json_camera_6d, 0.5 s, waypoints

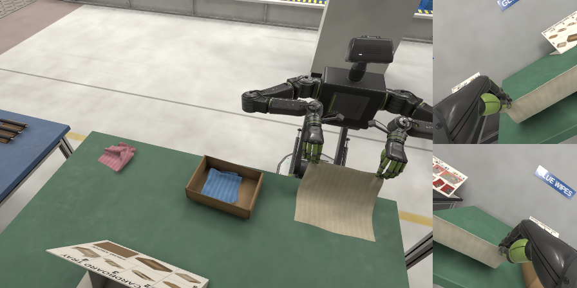R 407 65 1109, -1 98 20, -27 19 -94, 0, tips 14 40 125, 20 51 126, 4 48 126, -13 47 122, -28 49 109. L 638 118 1060, -31 91 27, 27 -19 94, 0, tips 16 -44 125, 24 -53 126, 4 -49 127, -12 -47 122, -28 -49 109. Base. Camera 1014, -2 -68 -73
{"right": {"position": [0.407, 0.065, 1.109], "rotation": [0.962, 0.068, -0.265, -0.273, 0.191, -0.943], "gripper": 0.000, "thumb": [0.014, 0.040, 0.125], "index": [0.020, 0.051, 0.126], "middle": [0.004, 0.048, 0.126], "ring": [-0.013, 0.047, 0.122], "little": [-0.028, 0.049, 0.109]}, "left": {"position": [0.638, 0.118, 1.060], "rotation": [-0.911, -0.367, 0.187, 0.271, -0.192, 0.943], "gripper": 0.000, "thumb": [0.016, -0.044, 0.125], "index": [0.024, -0.053, 0.126], "middle": [0.004, -0.049, 0.127], "ring": [-0.012, -0.047, 0.122], "little": [-0.028, -0.049, 0.109]}, "base": [0.000, 0.000, 0.000]}

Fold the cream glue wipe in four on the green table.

{"right": {"position": [0.406, 0.065, 1.105], "rotation": [0.960, 0.072, -0.271, -0.281, 0.236, -0.930], "gripper": 0.001, "thumb": [0.017, 0.059, 0.117], "index": [0.019, 0.038, 0.121], "middle": [0.005, 0.041, 0.123], "ring": [-0.013, 0.047, 0.122], "little": [-0.028, 0.048, 0.109]}, "left": {"position": [0.637, 0.116, 1.056], "rotation": [-0.913, -0.365, 0.180, 0.278, -0.238, 0.930], "gripper": 0.000, "thumb": [0.017, -0.065, 0.117], "index": [0.020, -0.038, 0.121], "middle": [0.005, -0.043, 0.123], "ring": [-0.012, -0.048, 0.122], "little": [-0.028, -0.050, 0.109]}, "base": [0.000, 0.000, 0.000]}
